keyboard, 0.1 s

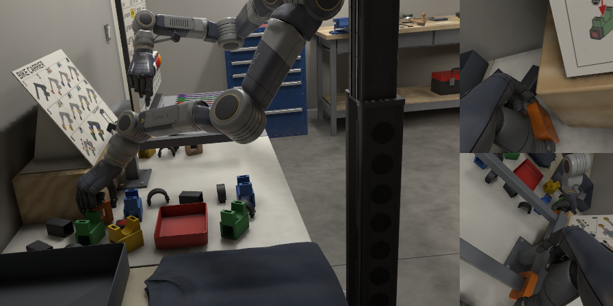R -282 325 1476, -9 99 11, 4 11 -99, 51, tips 15 2 125, 15 91 126, 6 44 74, -10 40 66, -21 39 59. L -378 515 1096, -9 99 15, 87 0 50, 38, tips 15 -8 125, 15 -77 126, 6 -44 74, -10 -40 66, -21 -39 59. Base. Camera 560, -3 34 94, 100 8 0

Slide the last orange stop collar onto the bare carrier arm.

L> d1 r7 s1 x17 thumb 1 -7 -2 index 1 7 -2
